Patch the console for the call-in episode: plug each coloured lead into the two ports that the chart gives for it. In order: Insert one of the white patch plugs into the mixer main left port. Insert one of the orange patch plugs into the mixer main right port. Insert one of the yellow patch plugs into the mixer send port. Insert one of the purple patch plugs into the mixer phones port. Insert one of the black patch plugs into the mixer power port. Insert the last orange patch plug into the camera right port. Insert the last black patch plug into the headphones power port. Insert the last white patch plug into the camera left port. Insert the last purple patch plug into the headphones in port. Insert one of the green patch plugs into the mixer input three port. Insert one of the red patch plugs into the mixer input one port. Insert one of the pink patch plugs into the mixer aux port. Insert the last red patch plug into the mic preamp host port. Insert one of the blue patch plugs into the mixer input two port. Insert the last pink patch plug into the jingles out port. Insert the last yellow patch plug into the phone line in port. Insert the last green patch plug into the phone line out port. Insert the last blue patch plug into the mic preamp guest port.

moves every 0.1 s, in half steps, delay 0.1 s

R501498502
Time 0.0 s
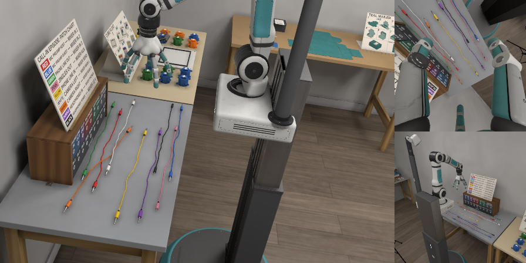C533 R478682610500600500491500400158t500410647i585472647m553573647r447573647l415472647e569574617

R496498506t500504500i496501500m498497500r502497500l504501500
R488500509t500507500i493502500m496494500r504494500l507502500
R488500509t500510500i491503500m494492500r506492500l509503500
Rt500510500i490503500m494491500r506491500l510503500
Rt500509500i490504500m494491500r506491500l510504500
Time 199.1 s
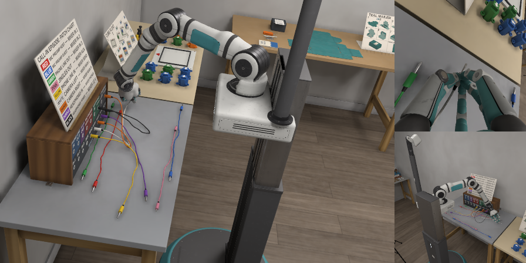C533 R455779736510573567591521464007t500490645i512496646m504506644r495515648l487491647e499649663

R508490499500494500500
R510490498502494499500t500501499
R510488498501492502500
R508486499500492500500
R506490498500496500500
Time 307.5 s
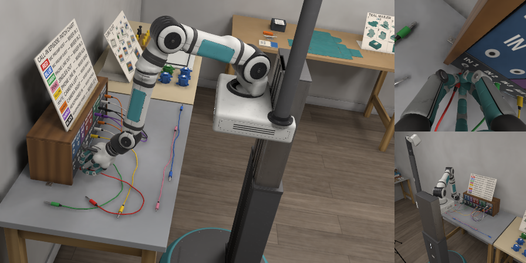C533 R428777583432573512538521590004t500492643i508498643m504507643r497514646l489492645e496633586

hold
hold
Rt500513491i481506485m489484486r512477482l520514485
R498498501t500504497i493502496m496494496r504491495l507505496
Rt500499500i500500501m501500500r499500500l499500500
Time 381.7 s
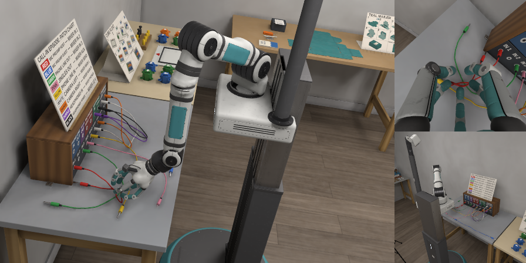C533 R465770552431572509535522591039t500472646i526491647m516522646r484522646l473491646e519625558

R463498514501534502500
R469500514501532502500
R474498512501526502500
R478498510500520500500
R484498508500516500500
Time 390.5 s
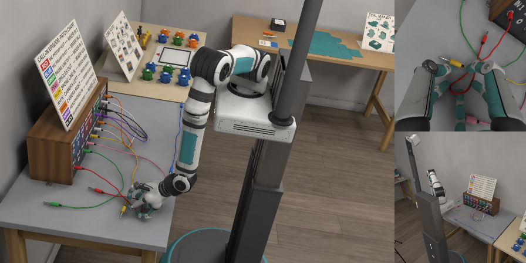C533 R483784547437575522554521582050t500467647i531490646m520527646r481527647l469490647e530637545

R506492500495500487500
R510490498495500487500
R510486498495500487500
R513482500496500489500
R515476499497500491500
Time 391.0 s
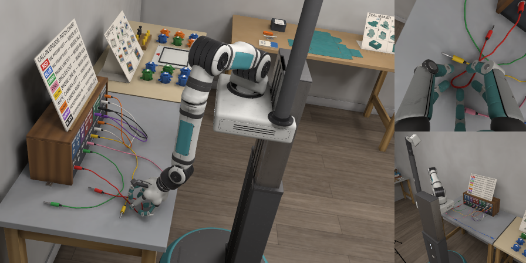C533 R485782546447583519556518581050t500467647i531490646m520527646r481527647l469490647e528630548

R514468497498500494500
R512464498
R506474500
hold
R501498504
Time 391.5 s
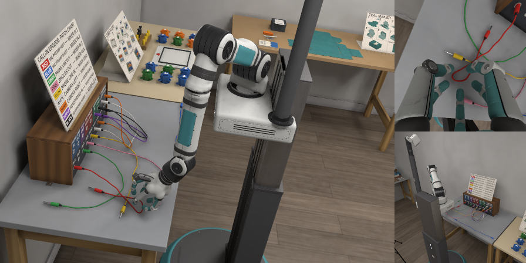C533 R487775545450585518557517581050t500467647i531490646m520527646r481527647l469490647e530622551

hold
R499498503t500502500i499500500m499499500r501499500l501500500
R489498510501500502500t500505500i496501500m497497500r503496500l505501500
R477498517502500506500
R463498527503500509500t500504500i496502500m497496500
R451496535505500513500t500502499i497501499m498497499r502497499l503501499
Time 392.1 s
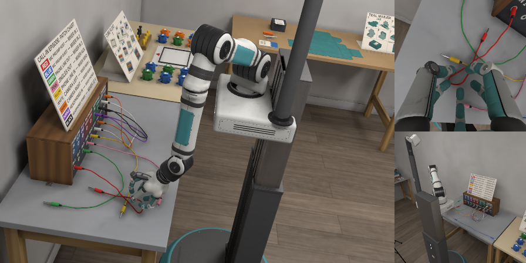C533 R482775549447583519556517581042t500472647i528491646m517524646r483523647l473491647e527623553

R441496541506498515500t500502499m498497499r502497499l503501499
R435496543504498518500t500499500i501500500m501500500r501500500l500501500
R441496541504500518500t500500501i500500501m500500501l499500501
R449496536506500515500
R461496527504498511500
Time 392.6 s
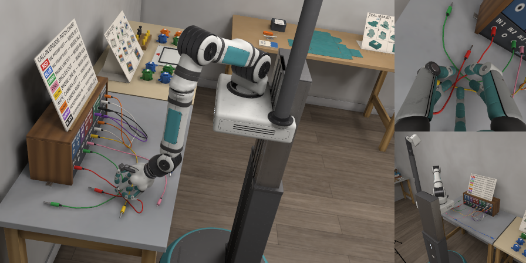C533 R466774559436574522553521582039t500472647i527491646m516522647r485522646l474492647e518628558

R472498521503498507500r499500500
R486496514
hold
R503498501501500502500
hold
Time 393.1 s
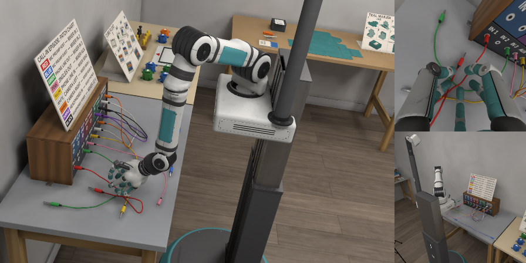C533 R462774562434571523552521583039t500473647i526491647m516522647r484522646l474492647e516629559

hold
R493498494498504501500
R484498487498508501500
R476498481500512500500
R475498479500512500500
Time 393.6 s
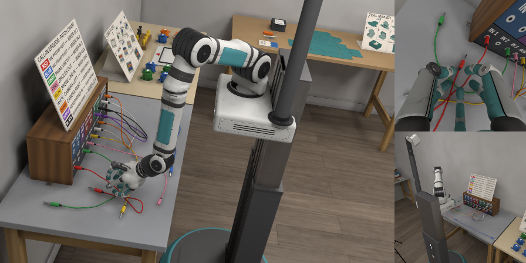C533 R459774559434571526556522580039t500473647i526491647m516522647r484522646l474492647e516630559

R478498481500512500500
R482496485500510500500
R491496493
hold
hold
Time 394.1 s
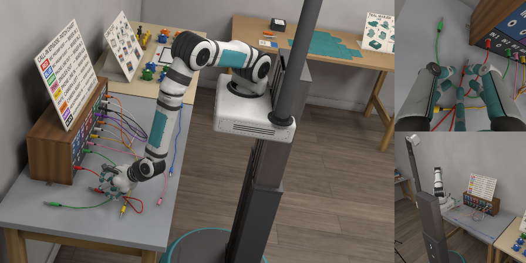C533 R455774556436571531561522576039t500473647i526491647m516522647r484522646l474492647e515632558

R491502510500498500500
R481508518499494498500
R472514528497492499500
R466518534497490499500
R464520535499490496500
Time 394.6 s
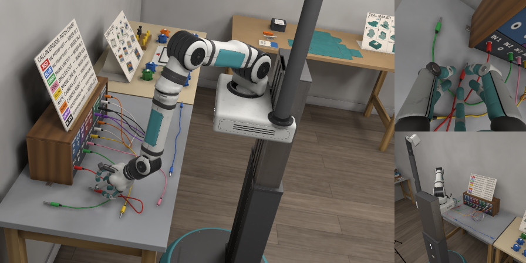C533 R449777560436572527557522579039t500473647i526491647m516522647r484522646l474492647e510634562

R468520533499492496500
R479520529
R490518525498498501500
R499514520
R506512515
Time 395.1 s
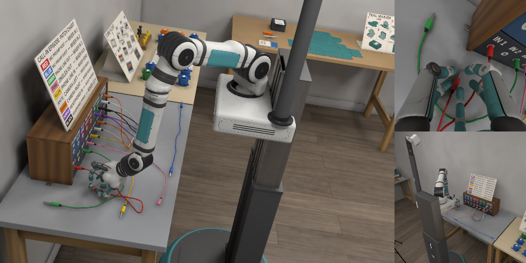C533 R443783567436573524554521581039t500473647i526491647m516522647r484522646l474492647e504638568

R505514509
R504516505
R501514504
R503510503
hold
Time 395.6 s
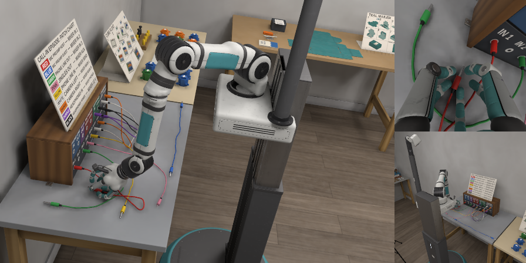C533 R444787568436573524554522581038t500473647i526491647m516522647r484522646l474491647e503642567

hold
Rl499500500
hold
R501498502500498500500t500502500i498501500m499498500r500499501l501501500
R501502504500492500500t500506500i495502500m497495500r502497501l505502500
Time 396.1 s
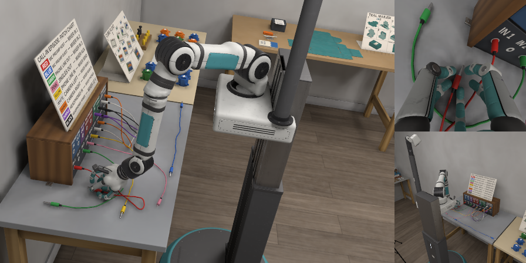C533 R444787568436573523554521581038t500473647i526491647m516522647r484522646l475491646e503642567

R501504504500486500500t500509500i492503500m495493500r504494500l508503500
R504506505t500511500i490503500m493491500r505492500l510504500
R505506502t500511500i489504500m493490500r506491500l503502500
R504504500t500506499i494502499m496495499r505491500l497501499
R504504500t500504499i494502499m496495499r502494499l495501499
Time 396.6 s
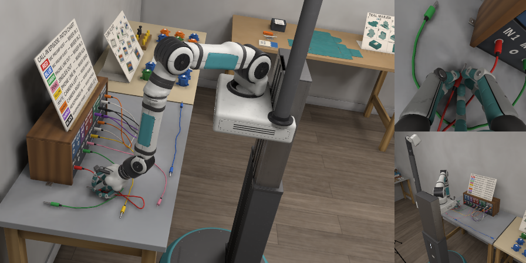C533 R444788568435573520549521584013t500487647i514496647m508511647r492515648l483491646e502643568

Rt500502499i496501498m497497498r500495498l503504499
R506502500t500508496i488504493m492490493r505488492l512508495
Rt500516490i478507485m486481484r512479484l523512487
Rt500521485i471509477m482475476r517472475l529515478
Rt500514490i480507485m488483485r511478483l521512485
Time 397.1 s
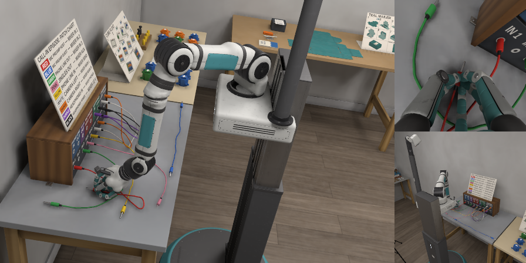C533 R445789568435573519549521585003t500492644i509497644m503506643r495514646l488491644e502643568

Rt500511493i483505488m492487489r509480486l516511488
Rt500510494i484505489m492487490r509481487l515511489
Rt500508495i486504491m493489492r507482489l513510491
Rt500505498i491503495m497494496r504487493l508508495
Rt500501500i496501498m500498499r501492496l503506498
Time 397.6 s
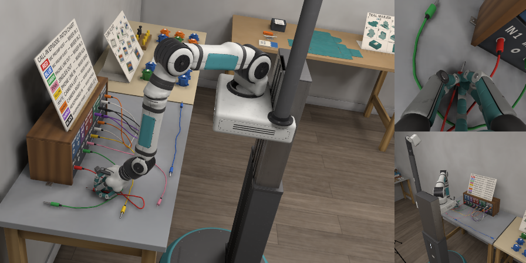C533 R445789568435573519549521585003t500492644i510497645m503506643r495514646l488491645e502643568

Rr501491496
Rt500502499m499498499
Rt500503498i493502496m498496498r502489495l506507496
Rt500504497i492502495m497495497r503488494l507507495
Rt500505497i491503494r504487493l508508495
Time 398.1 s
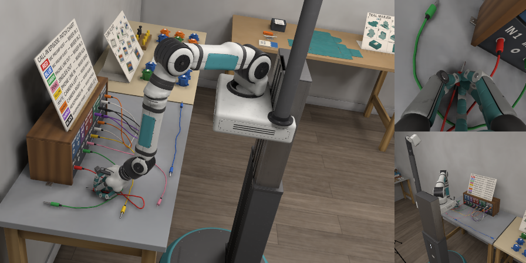C533 R445789568435573519549521585004t500491645i511497645m503506644r495515647l487491645e503643568

R501494502t500506497i490503494m496494496r505486493l509508495
R501488502t500506497i489503494m496493495r505485492l510508494
R503480501t500507496i488504493m495492494r506485491l511509493
R504472500t500503498i493502496m498496497r503489494l506507496
R504462499t500502499i495501497m499498499r502491496l504506497
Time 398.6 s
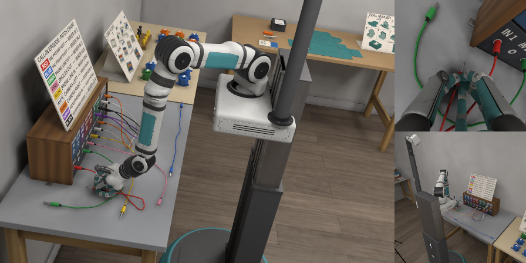C533 R445786568435573519549521585004t500492645i510497645m503505643r495514647l487491645e503641568

R506456500
R506448498
R507448497t500503498i493502496m498497498r502489495l506507496
R506466498t500504498i492503496m498496497r503488494l507507496
R504486500
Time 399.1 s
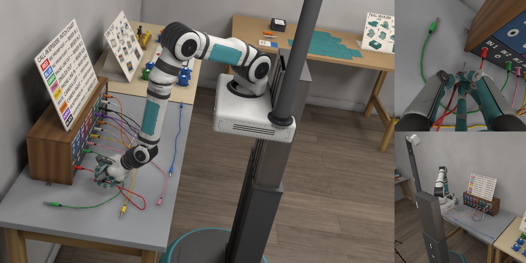C533 R446775567435573519549522585004t500491645i511497645m503506644r494515647l487491646e506630569

Rt500502499i494502497m499498499r502490495l505506497
hold
R501496504
R506484511501498502500
R510472520501496502500
R513458529501496502500
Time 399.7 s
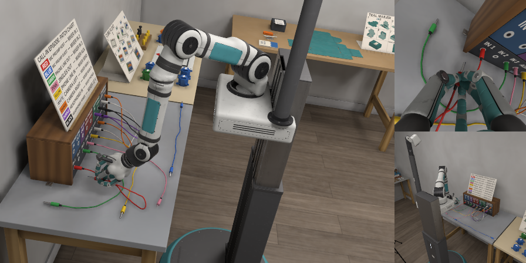C533 R447773568434573519548521585005t500491645i511497646m503506644r494515647l487491646e507628570

R515450539501496504500
R516444549501494504500
R517442562501494504500
R515446574500494506500
R511452581501496508500
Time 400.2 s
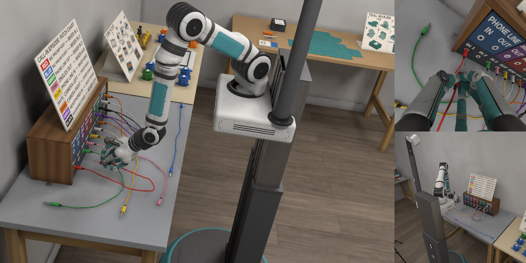C533 R450760579432571517544522587005t500491645i511497646m503506644r494515647l487491646e509615579

R509460586503496507500
R505468588502496506500
R500474592502496506500
R496476593500496504500
R489482591500498500500
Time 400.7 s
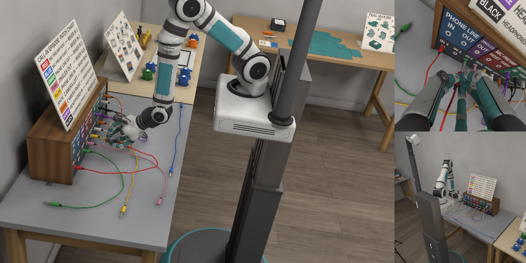C533 R451750604427566514538523590005t500491645i511497646m503506644r494515647l487491646e507606601

R481490588500498496500
R469506578499500492500
R459518562499500492500
R455528540498500494500
R461532521499500496500
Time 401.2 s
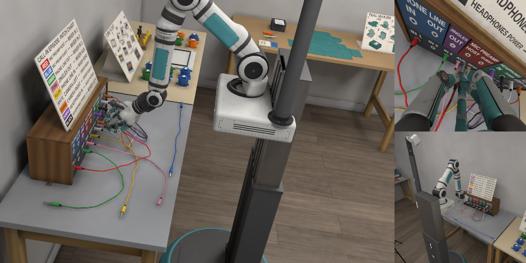C533 R444750622430570513538522590005t500491645i511497646m503506644r494515647l487491646e505606615

R470528511
R481520505
R490510502
hold
hold
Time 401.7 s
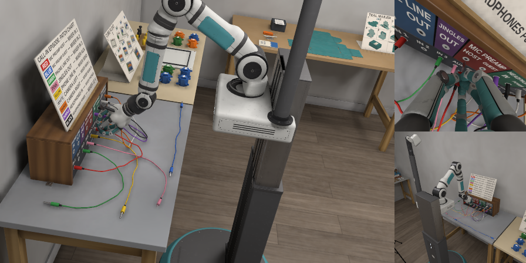C533 R436757625431571512538522590005t500491645i511497646m503506644r494515647l487491646e500613618

hold
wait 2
R499498503
R495498504
R493498503
R493498503
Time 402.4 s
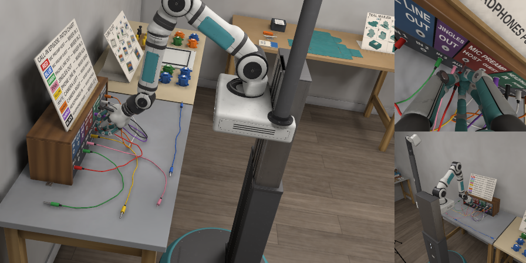C533 R435757625431571512538522590005t500491645i511497646m503506644r494515647l487491646e500613618

R491498503
R489498504
R488496502
R488496502
R490496502
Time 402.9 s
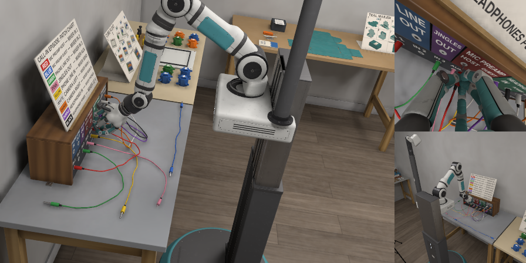C533 R432757626431571512538522590005t500491645i511497646m503506644r494515647l487491646e500613618

R491496503
R491496503
Rt500503498i493502496m499497498r503489495l506506496
Rt500504497i492502495m498496497r504488494l508507495
Rt500505497i491503495m498495497r505488494l509507495
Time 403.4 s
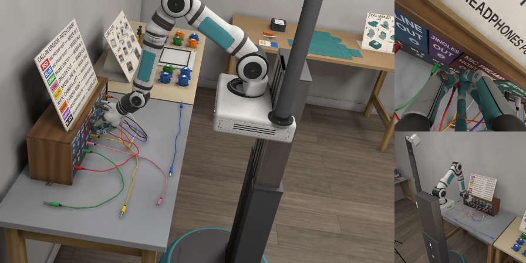C533 R430757626431571512538522590004t500491645i511497646m503505643r494514647l486492646e500613618

Rt500506497i490503494m497494496r505487493l510507494
Rt500506497i489503494m497493496r506486492l511508494
Rt500507496i487504493m496493495r506485491l512508493
Rt500508495i486504492m495492494r507484490l513508492
R499498503t500502499i494501497m500498499r502491496l505506497
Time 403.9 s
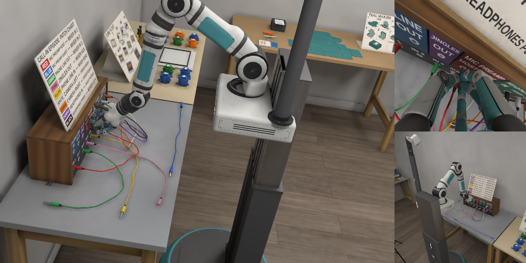C533 R430757626431571512538522590003t500492645i511497645m502505643r494514646l487492646e500613618

Rt500499500i498500499m502501501r500494498l502505499
Rm501501501
hold
Ri497501498
hold
hold
hold
Rr501493497
Rt500501500
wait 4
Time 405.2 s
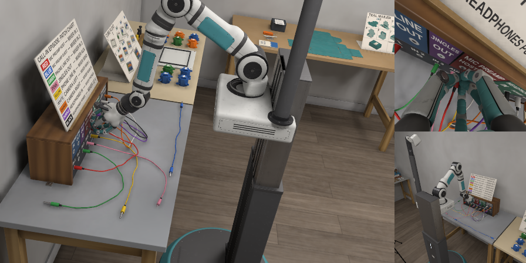C533 R430757626431571512538522590005t500491645i512497646m503505644r494515647l486492646e500613618

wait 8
Rt500498500i499500499m502503501r499495498l501504498
Rt500491501i506498500m507509503r495501499l495502500
R501498502t500487500i512496500m512515503r491506499l489500500
Rt500484501i513495501m512515503r491507500l489499501
Rr491507501l489499501
Ri505498501r493506501l492500501
Rr498502500l497500500
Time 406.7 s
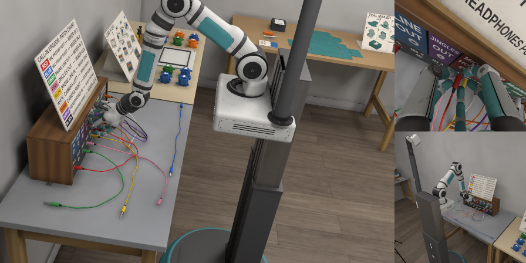C533 R430757626431571512538522590036t500474646i525492647m515521647r484522647l474491647e500614618

Rl501500500
R501498504500498500500r501499500l502500500
R501496502r501499500
R501494502499496503500
R503492501
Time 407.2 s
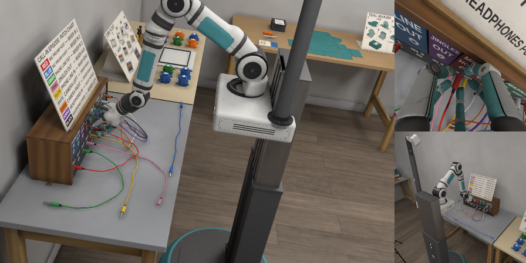C533 R430757626431571512538522590039t500473647i526492647m516522647r483523647l474491647e500613618

R505492502501496502500
R507492502501494504500
R511494500501494504500
R515496501499494503500
R517502500499494503500
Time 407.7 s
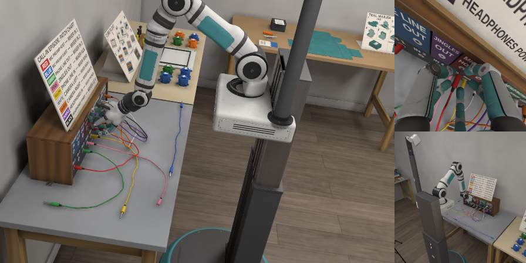C533 R431755626428569509533522592039t500473647i526492647m516522647r483522647l474492647e500613619

R517508500499494503500
R513512501501496502500
R507512502
hold
R503502501
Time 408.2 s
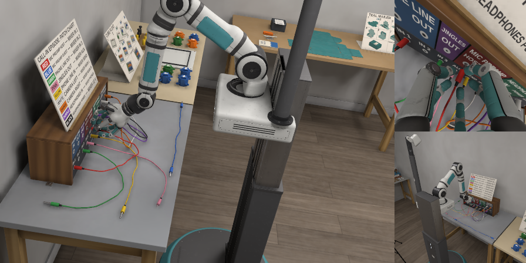C533 R434758625427568506529523593039t500473647i526492647m516522647r483522647l474492647e499615621

hold
hold
Ri499500500m499499500l501500500
R505500502t500504500i496502500m497496500r503497500l504501500
R507502502t500505500i495502500m497495500r503496500l505502500
R507502502i495502500m497495500r503496500l505502500
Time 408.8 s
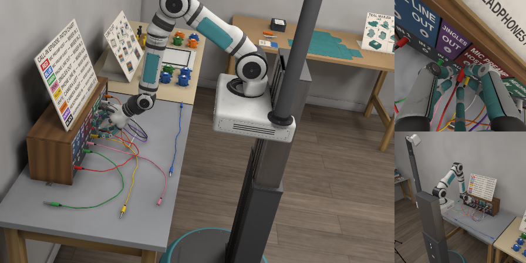C533 R434758625427568506529523593035t500474647i524492647m515520647r485521647l476492647e499615621

R504502500t500505500i495501500m497496500r503496500l505502500
Rt500500499i498500499m499499499r501499499l502500499
Rt500507497i490503495m494492495r506492496l510503495
R501496502t500501500i499501500m499499500r501499500l502500500
R499494503t500502499i496501498m497497498r502497498l504501498
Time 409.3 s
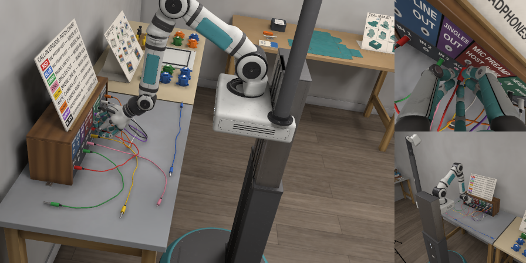C533 R435759625427568506529523593018t500482645i515495644m509513644r490514645l485495644e498616621

R497494503t500508496i488504493m492490493r507490493l512504493
R497494503t500516491i477507485m486480485r514481486l523508485
Rt500514492i481506487m488483487r512483487l520507487
R498496501t500508496i486505491m492488491r509486491l516507490
Rt500502499i493503496m496494496r505492496l509505495
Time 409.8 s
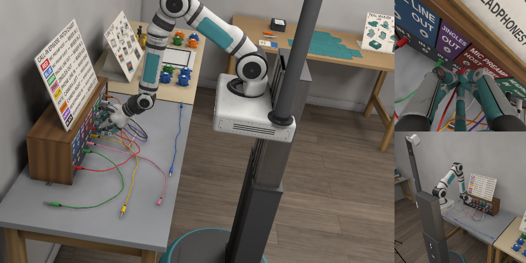C533 R434758625427568506529523593006t500489642i509496641m505507642r493511642l489494643e499615621

Rt500500501i496502498m498497498r503495497l506504497
Rt500499501i497502499m498497499r503496498l505504497
Ri498501500m499498500r502496499l504504498
Rt500494503i508498504m506507504r496504503l494500503
Rt500494503i508498504m507509504r496504503l493500503
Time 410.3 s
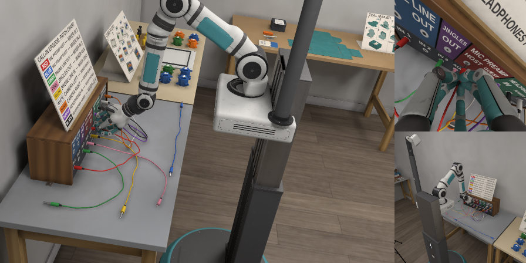C533 R434758625427568506529523593011t500486644i511496643m506509643r492513645l487494644e499615621

Rm506508504r496504503l493500503
Rm503503502r497503502l495500502
Rm500500501r500501501l499500501
Rr501499499
Rl502500499
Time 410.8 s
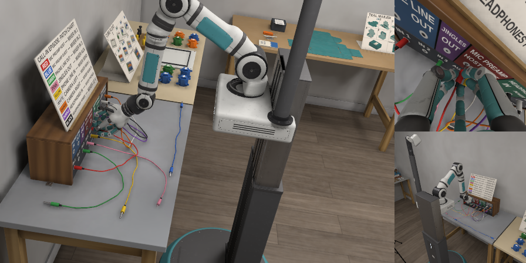C533 R434758625427568506529523593023t500481646i518494646m512516647r488517648l480494648e499615621

Rm500500499
hold
hold
hold
hold
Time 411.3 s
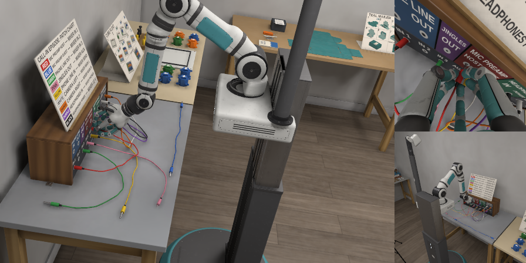C533 R434758625427568506529523593022t500481646i518494647m511516646r489515646l482494647e499615621

R505498502t500503500i497501500m498497500r502497500l504501500
R505496502499500498500t500505500i496502500r503496500l505502500
R505494502i495502500m497497500
R504496500499500498500t500505500i495502500m497496500r500499500l501500500
R504498500t500504500i496501500m497496500r499500499
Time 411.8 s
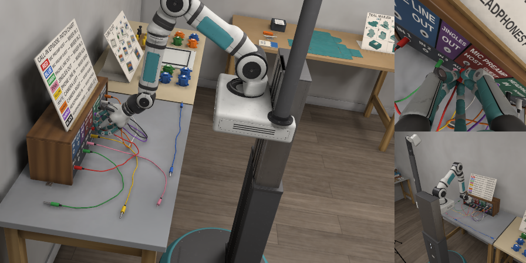C533 R434757625428569506529523593014t500486646i513496647m509513646r491514647l485494647e499614621

Rt500500499i498500499m500499500r501497499l503502499
R503496501t500504497i492502495m496494495r506490495l511505494
R499496503t500510493i484505488m491487489r512483489l520507488
R497496503t500517489i476508481m486480482r516477481l527510480
R494494502t500520486i472509476m484477478r517473475l530512475
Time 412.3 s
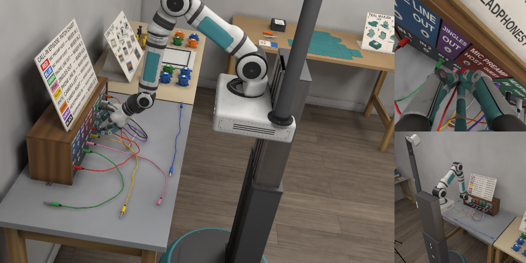C533 R435757625428569506529522593006t500490644i509497645m505508644r495511646l488494646e500614621

R490494502i473509477r516474476
R484494504i473509478m486479480
R480494503
R474496503
R470496505
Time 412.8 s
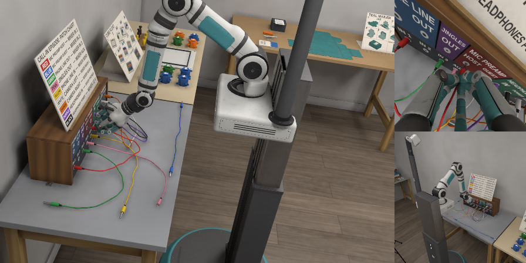C533 R434757625429570506529522593003t500492643i508498643m504508643r494511645l489495645e500613621

R463496505t500517488i474508479
R459496505
R457496505
R463496505t500516489i476507480m487480482r516475478l528511477
Ri475507480m487479481r517474477l529511477
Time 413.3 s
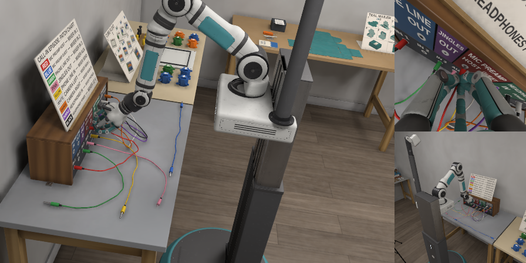C533 R432757625430571506530522593003t500492643i507499643m503508643r493511645l489495645e500614621

Ri474507479r518474476l530512476
R470492505
hold
Rt500516488
hold
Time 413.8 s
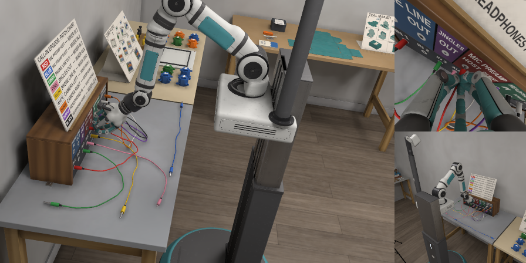C533 R432757625430571506530522593003t500493643i507499643m503508643r493511645l489495646e499614621

R474492503
R480494503
R484496502
R486496503
R484496502
